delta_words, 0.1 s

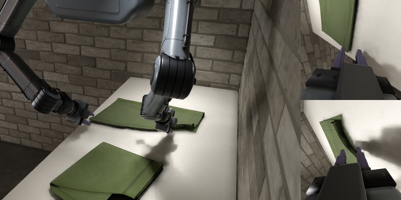R 103 608 1027, 29 68 67, -27 73 -62, 32. L -258 607 1072, 29 68 67, -27 73 -63, 32. Base. Camera 658, 1 43 90, 100 -3 0

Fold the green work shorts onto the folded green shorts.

R up 16 tipnear 4 tipleft 2 open 4 L left 1 up 16 away 1 tipnear 4 tipleft 2 open 4
